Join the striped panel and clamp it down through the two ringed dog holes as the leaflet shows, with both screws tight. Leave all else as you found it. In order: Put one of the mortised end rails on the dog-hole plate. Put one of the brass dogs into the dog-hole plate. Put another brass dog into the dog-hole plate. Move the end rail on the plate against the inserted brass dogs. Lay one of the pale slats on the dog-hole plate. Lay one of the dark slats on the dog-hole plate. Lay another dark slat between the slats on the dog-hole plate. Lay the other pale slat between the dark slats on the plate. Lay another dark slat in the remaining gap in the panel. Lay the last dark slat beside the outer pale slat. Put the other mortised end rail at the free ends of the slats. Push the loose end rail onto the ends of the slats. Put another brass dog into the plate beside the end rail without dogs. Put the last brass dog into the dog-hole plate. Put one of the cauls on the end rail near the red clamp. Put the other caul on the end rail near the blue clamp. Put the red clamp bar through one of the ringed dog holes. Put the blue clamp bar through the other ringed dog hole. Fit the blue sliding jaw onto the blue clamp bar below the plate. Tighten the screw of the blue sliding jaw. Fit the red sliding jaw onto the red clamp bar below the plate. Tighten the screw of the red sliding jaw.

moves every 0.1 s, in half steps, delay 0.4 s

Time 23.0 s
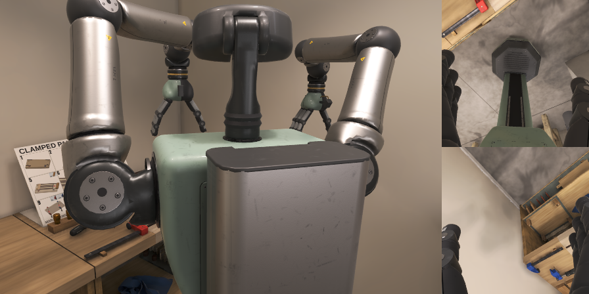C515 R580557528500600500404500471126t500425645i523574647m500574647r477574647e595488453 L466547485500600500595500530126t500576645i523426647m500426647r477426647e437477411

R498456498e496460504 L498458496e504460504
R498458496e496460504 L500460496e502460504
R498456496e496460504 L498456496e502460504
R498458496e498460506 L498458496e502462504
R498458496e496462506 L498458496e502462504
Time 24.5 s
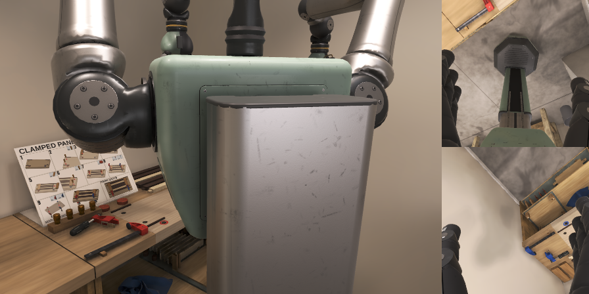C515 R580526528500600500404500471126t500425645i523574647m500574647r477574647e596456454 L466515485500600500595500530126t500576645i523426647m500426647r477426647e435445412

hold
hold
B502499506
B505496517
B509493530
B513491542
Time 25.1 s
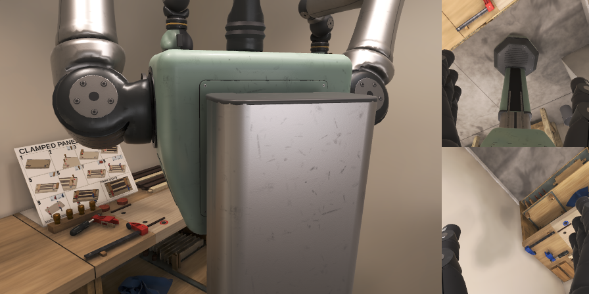C515 R580526528500600500404500471126t500425645i523574647m500574647r477574647e596455453 L466515485500600500595500530126t500576645i523426647m500426647r477426647e435444411

B516490552
B518488561
L496498496 B520487568
B522486572
B523485574
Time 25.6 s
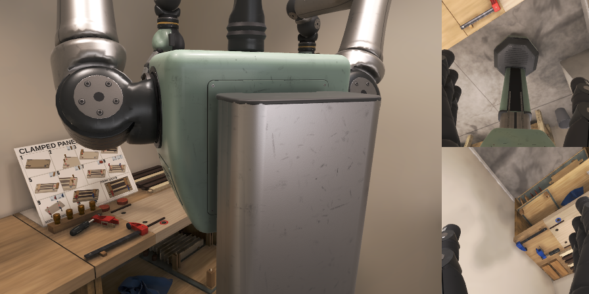C515 R568526537500600500407500463126t500425645i523574647m500574647r477574647e590456465 L458515485500600500593500538126t500576645i523426647m500426647r477426647e434444409

B522486573
B521487570
B520487565
B518488558
B514490549
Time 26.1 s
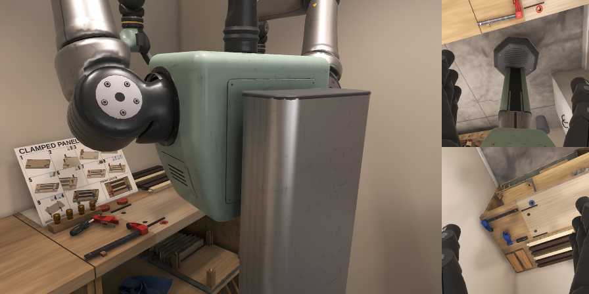C515 R521526562500600500422500438126t500425645i523574647m500574647r477574647e560455501 L431515480500600500578500563126t500576645i523426647m500426647r477426647e429444399

B511493539
B507495526
B504497513
hold
hold
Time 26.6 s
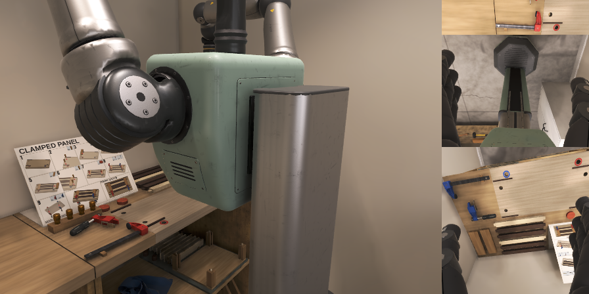C515 R481526571500600500438500422126t500425645i523574647m500574647r477574647e535455519 L411515471500600500562500579126t500576645i523426647m500426647r477426647e428444392

hold
hold
hold
hold
R504498498
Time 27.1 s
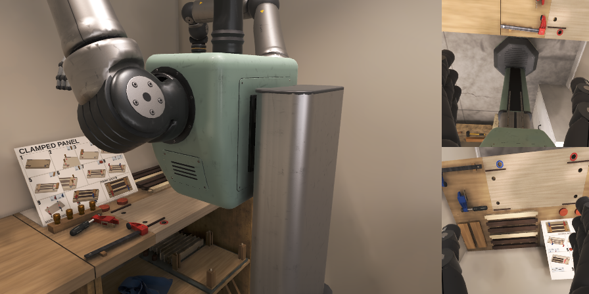C515 R475526571500600500441500420126t500425645i523574647m500574647r477574647e533455520 L409515469500600500559500581126t500576645i523426647m500426647r477426647e428444391

R510494499
R518492503502500502500
R524490508504500502500
R531488510504502502500
R537486513506502502500e523494492
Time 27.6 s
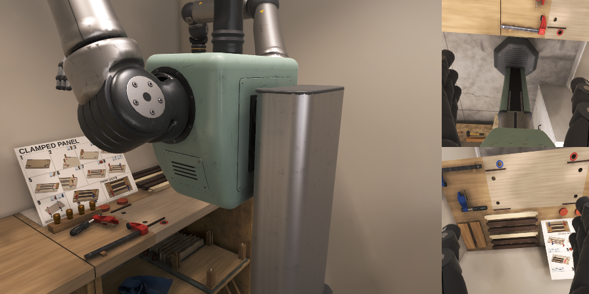C515 R475526571500600500441500420126t500425645i523574647m500574647r477574647e533455520 L408515469500600500559500581126t500576645i523426647m500426647r477426647e428444391

R545486517506500502500e529492488
R551486517506500502500e535496490
R557486518506502504500e541498491
R565488518508502505500e547500489
R569492519508500505500e551502487
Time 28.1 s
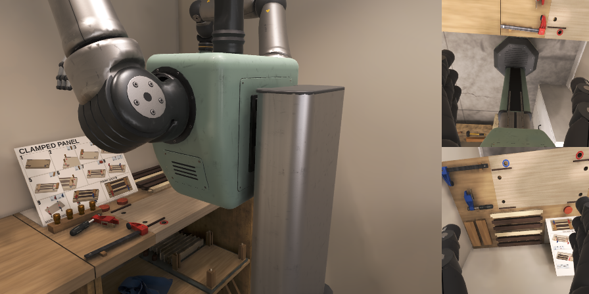C515 R483523575498600504440502420126t500425645i523574647m500574647r477574647e541454519 L408515469500600500559500581126t500576645i523426647m500426647r477426647e428444391

R573496517506500506500e553506488
R575500515506500506500e557508486
R577506513506500506500e561514486
R576514509503498508500e563518486
R576522505503498508500e565524486
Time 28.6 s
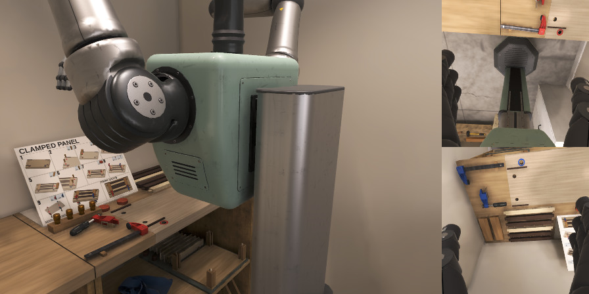C515 R499521581494599509439504421126t500425645i523574647m500574647r477574647e552454516 L409515469500600500559500581126t500576645i523426647m500426647r477426647e428444391

R572528503503498508500e565528488
R564538498501496510500e565536488
R556546496501494512500e563542490
R549552491501492512500
R541556487501488512500
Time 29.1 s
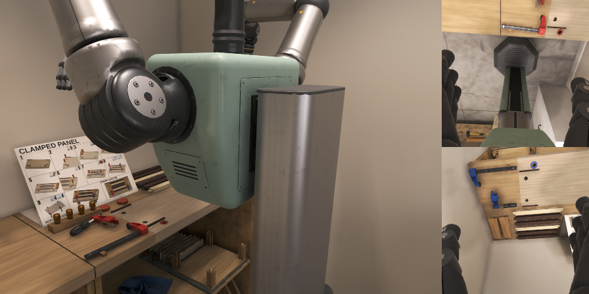C515 R520524585486598513440502420126t500425645i523574647m500574647r477574647e571459511 L409515469500600500559500581126t500576645i523426647m500426647r477426647e428444391

R535562480499486512500
R529568480497490512500
R533586484491510509500e544564503
R537606488486532505500e539576513
R529616486482540501500e529578518
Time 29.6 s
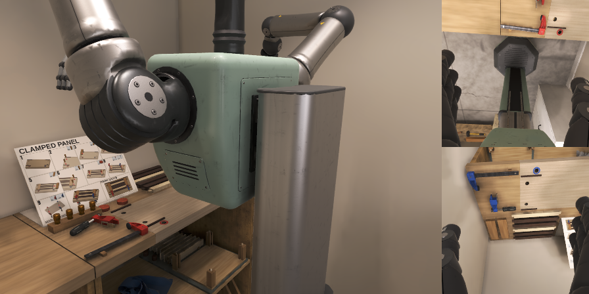C515 R536539584473595513447496415126t500425645i523574647m500574647r477574647e592474507 L409515469500600500559500581126t500576645i523426647m500426647r477426647e428444391

R517616481480538497500e518576523
R503610478482534495500e510574527
R492602473484530495500e504570526
R484598471484528493500e498566528
R476590470487524491500e490560531
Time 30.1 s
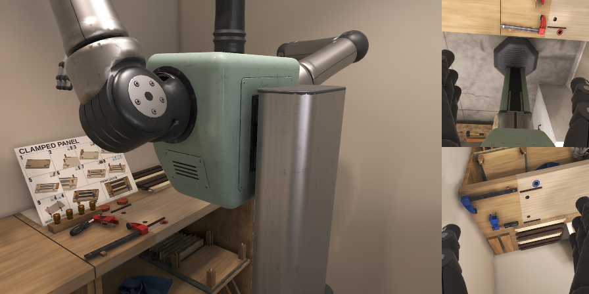C515 R544564581468594508434484427126t500425645i523574647m500574647r477574647e601489508 L409515469500600500559500581126t500576645i523426647m500426647r477426647e428444391

R472580472491520491500e484554531
R470572474493518489500e486552529
R468564474495516490500e478548531
R467552478497514490500e474536530
R469544480497512490500e474532530
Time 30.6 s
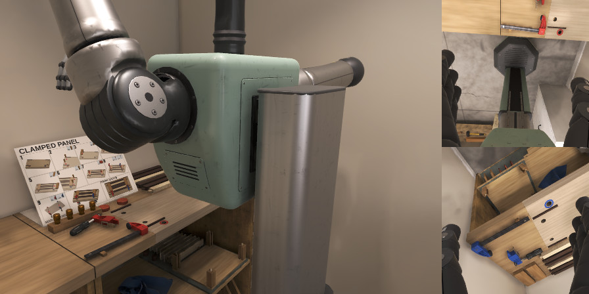C515 R541596574476597501414479453126t500425645i523574647m500574647r477574647e601511516 L408515469500600500559500581126t500576645i523426647m500426647r477426647e428445391

R471538482499510490500e474528528 Le506502506
R475530486503508490500e474520526
R479524491505506490500e474512522
R481520491505506490500e475512520
R482514493505506492500e477512516
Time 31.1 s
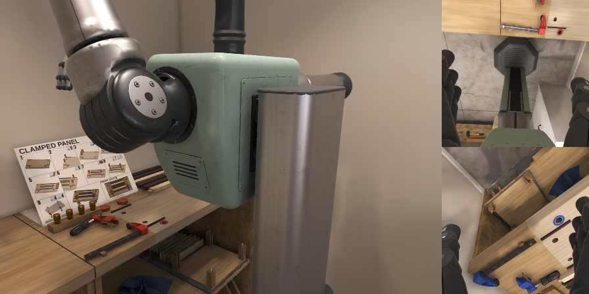C515 R533612569485599499407486467126t500425645i523574647m500574647r477574647e595521524 L408515469500600500559500581126t500576645i523426647m500426647r477426647e428445391

R484510495504506494500e481506515
R488508497504504494500e481502515
R492506497504502494500e481504513
R494502498504502496500e487504509
R494500498502502498500e489502507
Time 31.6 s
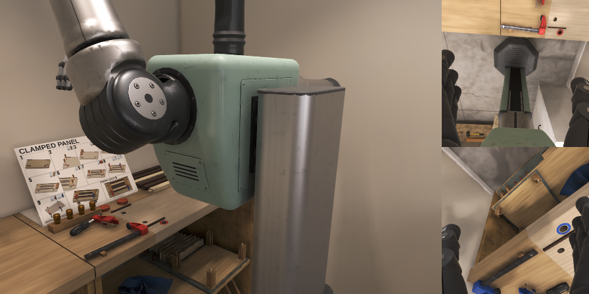C515 R527619567494600503404495472126t500425645i523574647m500574647r477574647e589524529 L408515469500600500559500581126t500576645i523426647m500426647r477426647e428444391

R498500496502502498500
R500498498
hold
hold
hold
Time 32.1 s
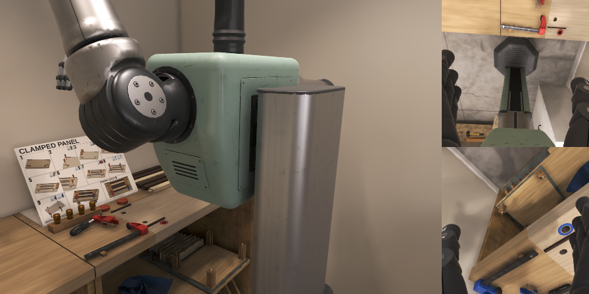C515 R525620567498600506403499475126t500425645i523574647m500574647r477574647e587525531 L409515469500600500559500581126t500576645i523426647m500426647r477426647e428444391

hold
R500496496
R500496494
R500496494
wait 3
B502496505
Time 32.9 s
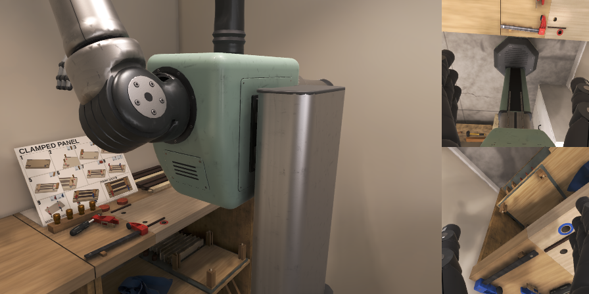C515 R525620567498600506403500475126t500425645i523574647m500574647r477574647e587525531 L408515469500600500559500581126t500576645i523426647m500426647r477426647e428444391

B506487515
B511475527
B516465538
B521458547
B524452554
B525448558
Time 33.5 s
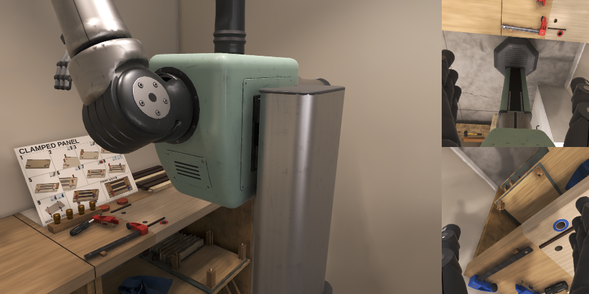C515 R519619572498600507404500471126t500425645i523574647m500574647r477574647e582525540 L407515468500600501555499583126t500576645i523426647m500426647r477426647e430444394

B526448560
B526449559
B524453554
B521458548
B517466539
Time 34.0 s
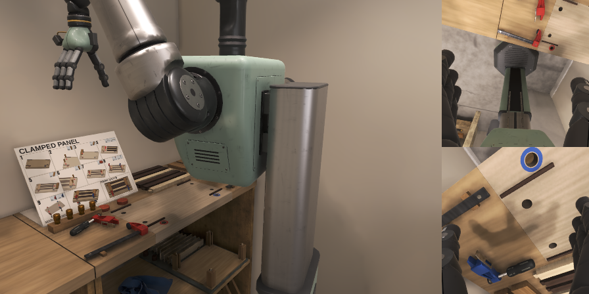C515 R488621601497600505412500452126t500425645i523574647m500574647r477574647e556525581 L400515477500600500537500593126t500576645i523426647m500426647r477426647e438444406

B511475529
B506485517
hold
hold
hold
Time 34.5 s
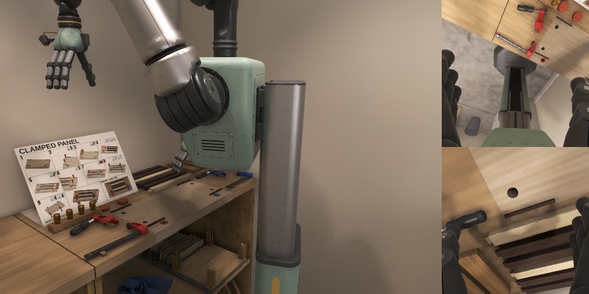C515 R458621618496600505422500438126t500425645i523574647m500574647r477574647e530525610 L392515481500600500521500598126t500576645i523426647m500426647r477426647e442444416

hold
hold
hold
hold
hold
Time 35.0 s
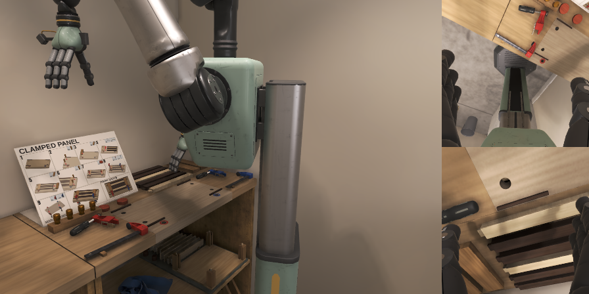C515 R457620617496600505422500437126t500425645i523574647m500574647r477574647e528525611 L393515479500600501520499598126t500576645i523426647m500426647r477426647e442444417

hold
hold
Li500499500r500499500
Li500493497r500493497
Li500486493r500486493
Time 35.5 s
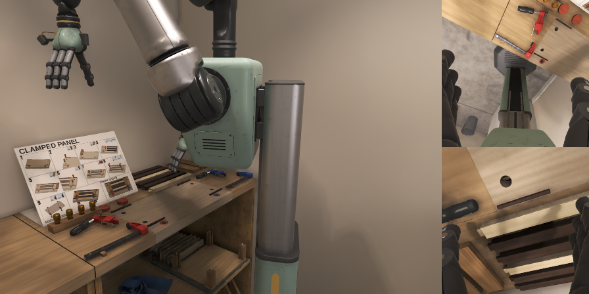C515 R457620618496600505422500437126t500425645i523574647m500574647r477574647e528525611 L392515480500600500520500598126t500576645i523426647m500426647r477426647e442444418

Li500482490r500482490
Li500480487r500480487
Li500485489r500485489
Li500490492r500490492
hold
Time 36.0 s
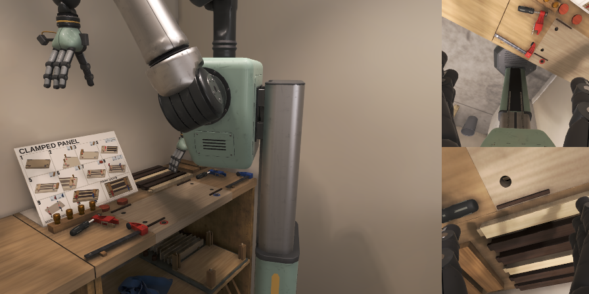C515 R457620618496600505422500437126t500425645i523574647m500574647r477574647e528525611 L392515480500600500520500598126t500576645i523414641m500426647r477414641e442444418

hold
R499500516500498500500t500502500i500498500m500497500r500497500 L496520502500494498500t500497500m500503500
R496502534500494500500t500506500i500494500m500494500r500494500 L488542503502486498500t500494500m500506500
R495502542500494500500t500509500i500491500m500491500r500491500 L482552505502484496500t500491500m500509500
R493502540502494500500t500510500i500490500m500490500r500490500 L482552505502484496500t500490500m500510500
